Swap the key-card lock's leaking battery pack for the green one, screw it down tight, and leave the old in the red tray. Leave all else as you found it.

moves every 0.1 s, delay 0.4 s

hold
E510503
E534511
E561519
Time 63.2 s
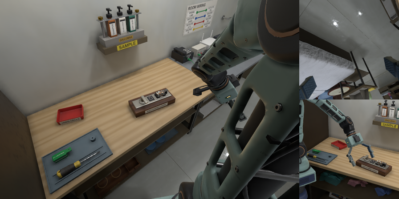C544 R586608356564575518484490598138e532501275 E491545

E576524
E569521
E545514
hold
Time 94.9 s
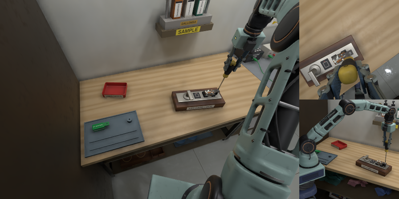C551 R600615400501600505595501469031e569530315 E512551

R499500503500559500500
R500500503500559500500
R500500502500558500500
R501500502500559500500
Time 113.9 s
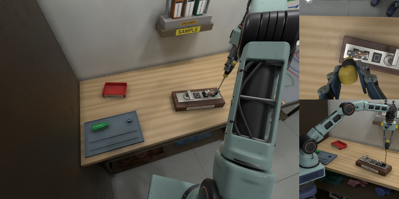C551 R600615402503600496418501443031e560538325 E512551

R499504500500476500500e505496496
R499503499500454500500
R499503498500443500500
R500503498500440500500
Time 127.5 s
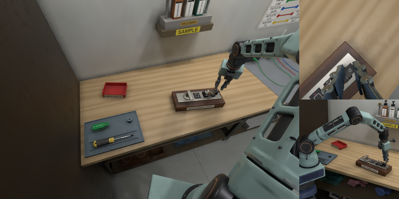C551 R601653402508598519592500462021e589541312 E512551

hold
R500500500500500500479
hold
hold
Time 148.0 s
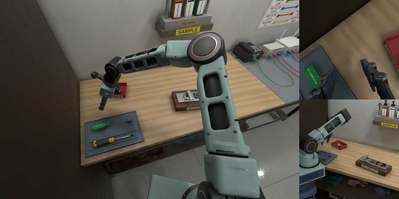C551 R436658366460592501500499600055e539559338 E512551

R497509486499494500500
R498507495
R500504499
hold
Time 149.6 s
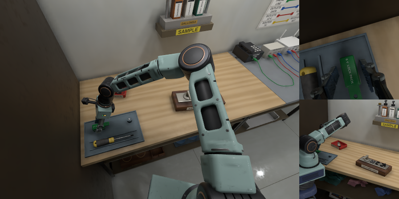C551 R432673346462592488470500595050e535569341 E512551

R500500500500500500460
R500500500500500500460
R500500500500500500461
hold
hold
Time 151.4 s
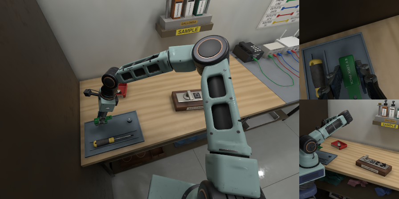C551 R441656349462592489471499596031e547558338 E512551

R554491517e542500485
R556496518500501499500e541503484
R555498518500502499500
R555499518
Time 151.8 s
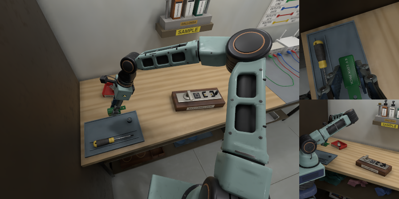C551 R462646356461592490473500596031e566553332 E512551

R556498519500502500500
R558498519e532508481
R557498518499502499500e529509482
R556499518500502499500
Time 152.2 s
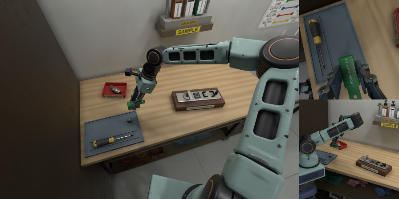C551 R486644364461592491476500597031e583555325 E512551

R556499518
R557499518500502499500
R557499518e516508487
R556499518500502500500e515511489
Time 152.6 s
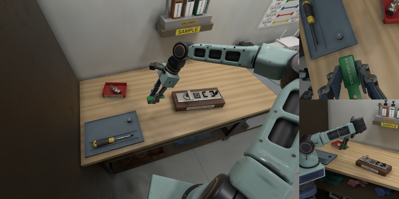C551 R511643373461592492478500598031e597558317 E512551

R557498519e512511491
R556499518500502499500e508509494
R556500518e505509498
R555501518500502499500e503510501
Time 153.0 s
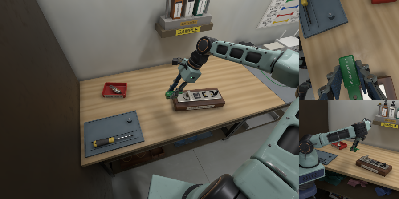C551 R533643380461592492480500598031e603561312 E512551

R554503518500502499500e501512503
R553505517500502499500
R551509517
R545515515501501499500
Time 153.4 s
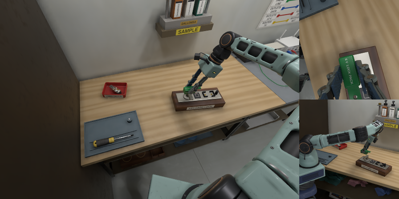C551 R560642389460592493483500599031e607567309 E512551

R536519512501502499500
R525521509
R515520506
R507515504
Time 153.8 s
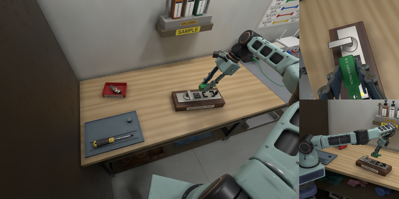C551 R582646396460591494485500599031e606574313 E512551

R502509502500500499500
hold
hold
hold
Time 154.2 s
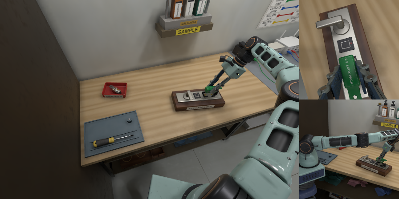C551 R590654399460592495487500599031e603580317 E512551

R499501500
R499503500
R498506500
R498508500
R498508500
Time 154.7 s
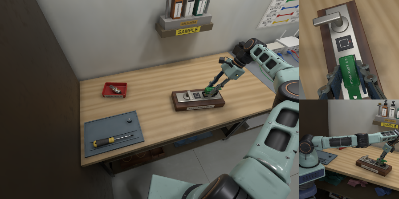C551 R590655399461592495487500599031e603580317 E512551

R499507500
R500507500
R499508500
R499505500
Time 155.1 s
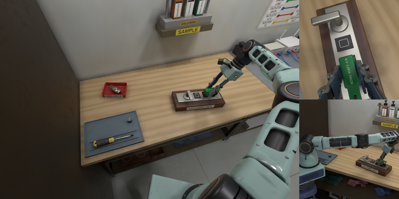C551 R589658399461592495487500599031e603582317 E512551

R499503499
hold
hold
R499502500500500500515
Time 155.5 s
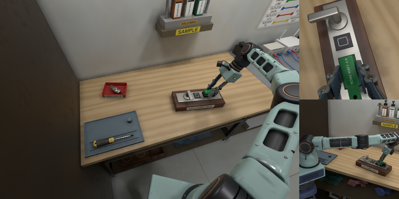C551 R589661400461592495487500599031e603583318 E512551

R499500500e501502500
Re501502500
hold
hold
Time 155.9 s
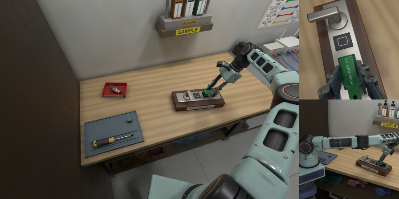C551 R589661400460592495487500599031e603583318 E512551

hold
hold
hold
R500496500
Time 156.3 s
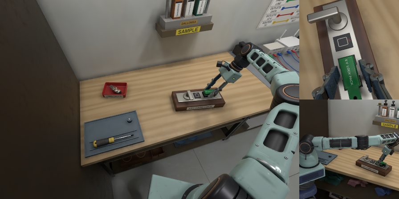C551 R589661400460592495487500599046e603584317 E512551

R500492500
R498485499
R495481498500501500500
R487479496499504499500
R476479493499507499497
R463482489499510499500e513478479
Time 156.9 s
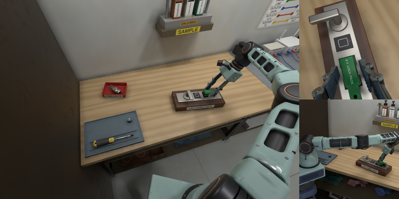C551 R589657399460592495487500599046e604581317 E512551

R454485485499512499496
R450489484499513498500
R449491484499514498500
R449494483498514499500
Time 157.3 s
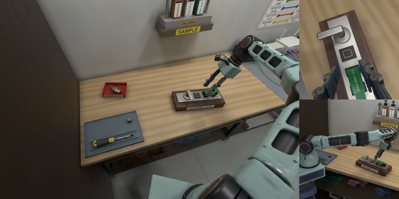C551 R579649396462593498497501600043e608572311 E512551

R448497483498514499496e492476496
R448500484499514499500
R447502484499514499500
R448504484498514499500
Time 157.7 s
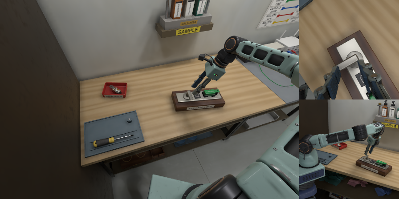C551 R560645390466594504515502599042e609562305 E512551

R447505484498514498496e472474512
R449505484499514498500
R449505483499513498500
R448505482498514498500
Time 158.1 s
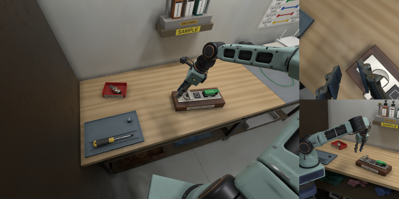C551 R534646381470595510539503592038e600547307 E512551

R448505483498514498497
R448505483499514498500e450481514
R449506483499514498500
R450508483499514498500
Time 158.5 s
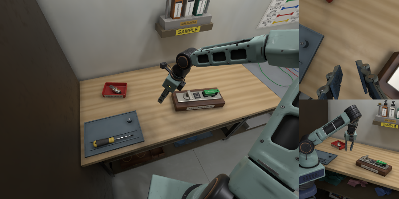C551 R512649373477596513557502582034e582535312 E512551

R450511484499514498500
R456517486499512498500
R463523488499510499497
R474526491499507500497e468513513
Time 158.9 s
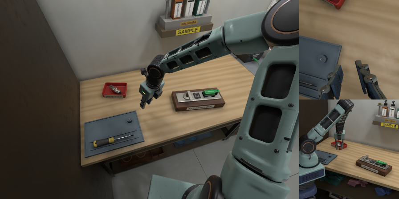C551 R492651367482597516571501570031e565530317 E512551

R484524494499505500500e478514511
R493518497e486510507
R497510499e493505503
R500505500e498503502
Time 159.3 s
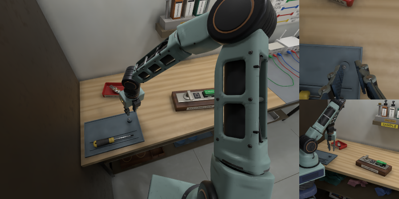C551 R473661360488598517583500556028e539531323 E512551

R500502500e500501501
hold
hold
R500503500500500500497
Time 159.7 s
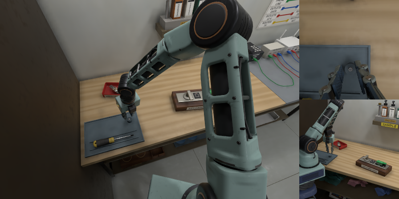C551 R471666360488598517584501554028e535534325 E512551

R500506500500500500493
R500510500
R500511499
R500509499
R500505500
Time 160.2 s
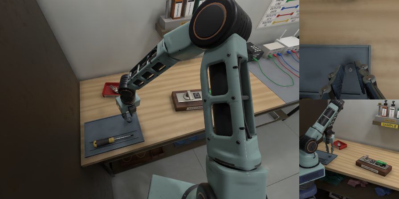C551 R471668360488598517584501554022e534535325 E512551

R500503500
hold
hold
R500502500500500500490
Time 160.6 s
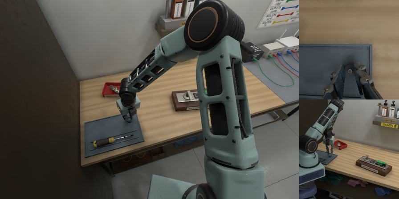C551 R471671359488598517584501554021e532536326 E512551

R500502500500500500490
R500502500500500500490
R500502499500500500489
hold
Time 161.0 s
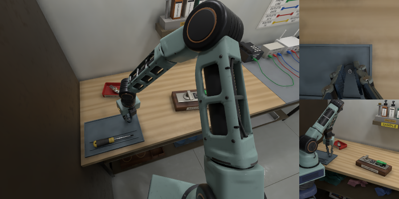C551 R471671360488598517584500554019e532536326 E512551

hold
hold
hold
R500500500
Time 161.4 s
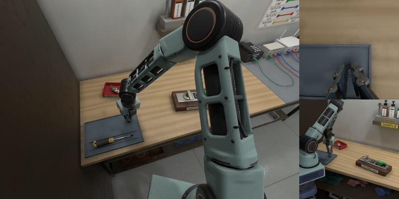C551 R471671360489598518584500554010e532536326 E512551

R500499500
R500496500
R500492500
R500488500
R501485501
R508478503500501500500e516490493
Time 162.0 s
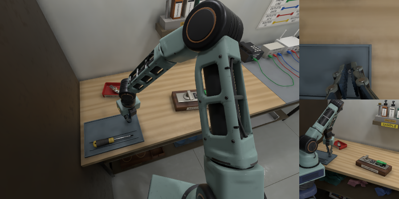C551 R471671359489598517584500554009e532536326 E512551

R517472505500504500500
R528467509500506500500
R536465512499508500500
R543470514499509500500
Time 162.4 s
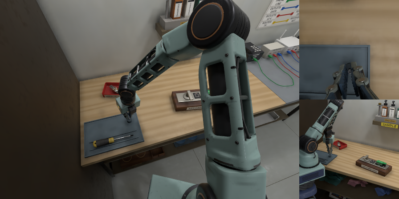C551 R472665360489598518584500554009e536532323 E512551

R548479514500510500500
R551487516500511500500e529492484
R552492517500511500500e528497488
R553495518500511499500e524498490
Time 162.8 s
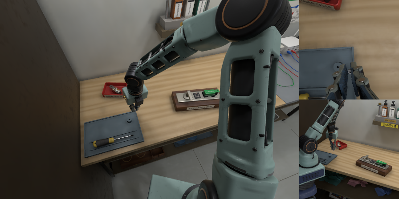C551 R483652363490598519588500547009e546525317 E512551

R553495517500511499500
R553495516500511499500
R554496516500512500500
R554496517500512500500
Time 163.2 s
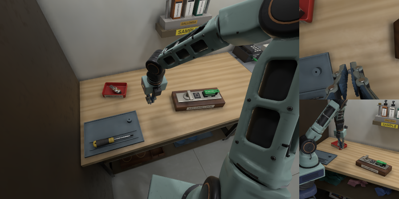C551 R507645371493598520595501530009e561521309 E512551

R553496517500511500500
R554495517500511499500e520506495
R554496516500512499500e519507496
R553499516500512499500e517508498
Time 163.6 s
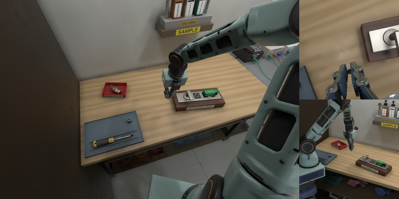C551 R530643379496598520599501513009e570521305 E512551

R553500517501511499500
R553502517501511500500
R553503516500511500500
R554504516500511499500
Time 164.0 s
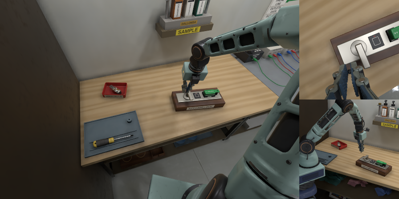C551 R554642386500598520600500496009e578524304 E512551

R552504516500512499500
R551505516501511499500e515520506
R547507514501510499500
R534511510501507499500
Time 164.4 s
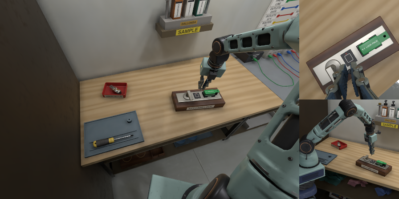C551 R577643394503598520598501480009e585531305 E512551

R520514507500504499500
R509514503500502499500
R502511501
hold
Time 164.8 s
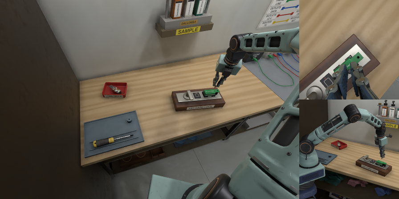C551 R596644400506598519594500466009e590537308 E512551

hold
R500500500
hold
hold
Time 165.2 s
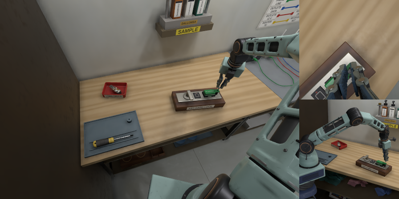C551 R601650402508598519593500462009e592542310 E512551

R500502500
R500503500
R500504501
R499504500
R499505500
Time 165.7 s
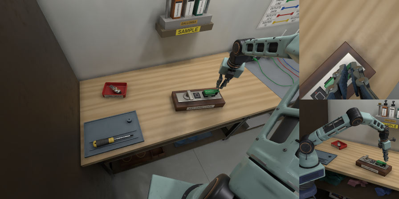C551 R601650402508598519593500462009e592542310 E512551

R500505500
R500504500
R500503500
R500503500
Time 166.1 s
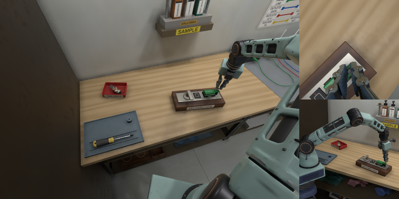C551 R601652402508598519593500462009e592543311 E512551

R500503500
R500502500
R500502500
hold
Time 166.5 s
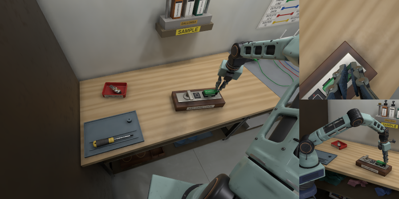C551 R601654402508598519593500462009e592544312 E512551

hold
R500501500500500500513
R500500500
hold
hold
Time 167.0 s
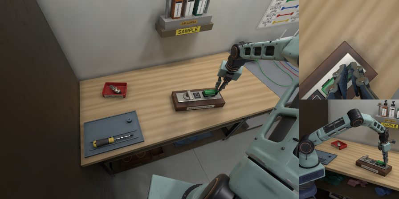C551 R601655402508598519593500462009e592544312 E512551

hold
hold
hold
hold
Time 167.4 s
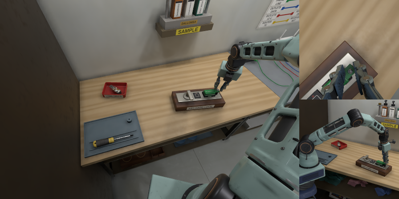C551 R601655402508598519593500462023e592544312 E512551

R500496500
R499492500
R496488498500501500500
R490485495500502500500
R480486491500503501500
R469487487500505501504e489480492
R459491482499506501500
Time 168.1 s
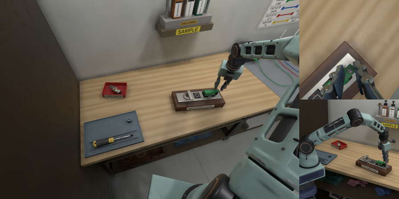C551 R601652401508598519592500462022e591542311 E512551

R454495478498507501505
R451497477498508502500
R450497478499508502500
R450498477498508501500
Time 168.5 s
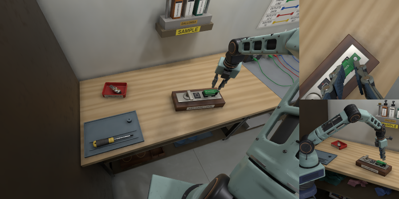C551 R591647397508598519590501456026e586533307 E512551

R450499477498508501505
R449500477498508502500e476487498
R450501477498508502500e478489498
R451501477498508502500e476491499
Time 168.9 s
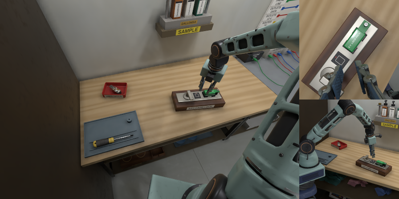C551 R570645387509598516584501446029e573523306 E512551

R449501477499508502505e475491499
R450501477499507501500
R451502478498507501500
R450502477498508502500
